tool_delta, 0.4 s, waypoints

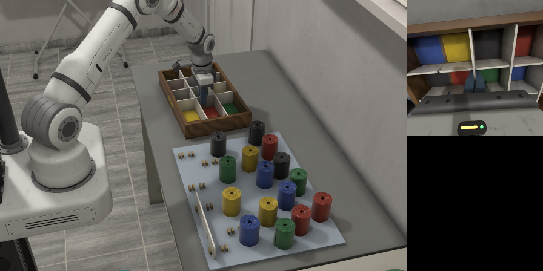R -15 982 1510, 0 100 0, -30 0 95, 3. Base. Camera 1804, -1 60 80, 100 1 0

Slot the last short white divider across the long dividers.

R501500504500500500516
